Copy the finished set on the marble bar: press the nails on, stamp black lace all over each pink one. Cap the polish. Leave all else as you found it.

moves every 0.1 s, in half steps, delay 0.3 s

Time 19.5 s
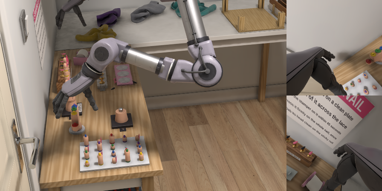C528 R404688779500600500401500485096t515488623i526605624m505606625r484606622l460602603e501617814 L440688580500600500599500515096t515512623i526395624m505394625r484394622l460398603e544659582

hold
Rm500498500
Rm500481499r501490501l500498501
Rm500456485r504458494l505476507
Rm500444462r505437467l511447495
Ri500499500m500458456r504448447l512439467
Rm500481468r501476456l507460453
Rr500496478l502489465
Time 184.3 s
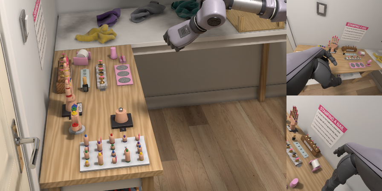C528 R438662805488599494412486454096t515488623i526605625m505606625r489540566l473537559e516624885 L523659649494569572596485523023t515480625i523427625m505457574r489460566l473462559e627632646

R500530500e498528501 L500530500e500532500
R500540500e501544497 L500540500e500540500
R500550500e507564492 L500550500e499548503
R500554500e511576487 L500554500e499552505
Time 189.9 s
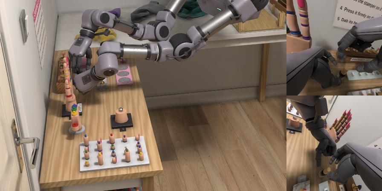C528 R426711704499600498448498414034t515523624i523572626m505571625r489540566l473538560e505692759 L427724695490569572595484528025t515481625i523426625m505457574r489460566l473462559e529688701

hold
hold
hold
R498498501 L500496500
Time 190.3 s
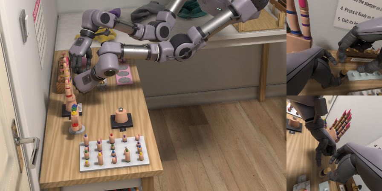C528 R427711704499600498448497415034t515523624i523572626m505571625r489540566l473538560e505692759 L427724695489569572595485529025t515481625i523426625m505457574r489460566l473462559e530688701

R498478501 L500478500
R500458500 L500458500
R499446498 L497446499
R499450498 L497450499
R500468500 L500468500
hold
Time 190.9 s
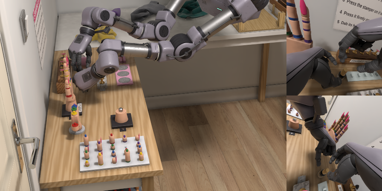C528 R427707704499600498448497415034t515523624i523572626m505571625r489540566l473538560e504690759 L427720695489569572595485529025t515481625i523426625m505457574r489460566l473462559e530688701

hold
hold
hold
hold
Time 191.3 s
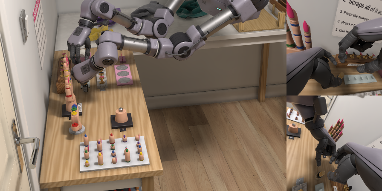C528 R426700704499600498448497415034t515523624i523572626m505571625r489540566l473538560e502687757 L427713695489569572595485529025t515481625i523426625m505457574r489460566l473462559e529687702

hold
R500516500 L499516503
R500532500500502500500 L499532505
R500548500500504500500 L501548509
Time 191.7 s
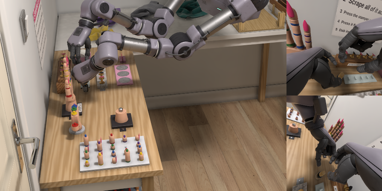C528 R426700704499600498448497415034t515523624i523572626m505571625r489540566l473538560e502688757 L427713695489569572595485529025t515481625i523426625m505457574r489460566l473462559e529687702

R500558500500506500500 L500556512
R500562500 L497556518
R500558500 L496550525
R500548500 L495540528
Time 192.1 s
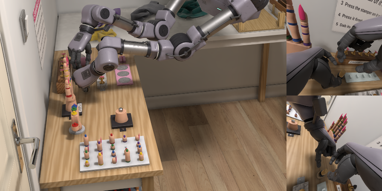C528 R426708704499600498446497416034t515523624i523572626m505571625r489540566l473538560e504690758 L427720696489569572595485529025t515481625i523426625m505457574r489460566l473462559e529688702

R500536500 L498528524
R500520500 L497514515
hold
hold
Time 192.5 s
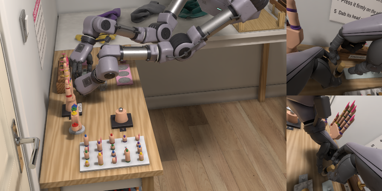C528 R426719704499600498445498416034t515523624i523572626m505571625r489540566l473538560e506694760 L426730701489569572595485529025t515481625i523426625m505457574r489460566l473462559e530689704

R500500500t500501501i500497500m500498500 Lt500497500i500501500
Rt500504501i499494500m500495500 Lt500494500i499504500
Ri499494500m500495500 Lt500494500
Rt500506500i499493500m500495500 Lt500494500i499504500
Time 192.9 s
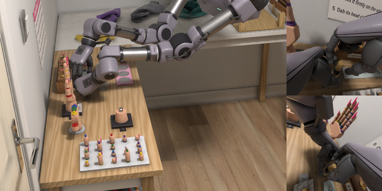C528 R426721704499600498445497416034t515523624i523572626m505571625r489540566l473538560e507695761 L426731703489569572595485529025t515481625i523426625m505457574r489460566l473462559e530689705

Rt500506500i499493500m500495500 Lt500495500i499505500
Rt500506500i499493500m500495500 Lt500495500
Rt500506500i499493500m500495500 Lt500495500i499505500
Rt500506500i499493500m500495500 Lt500495500i499505500
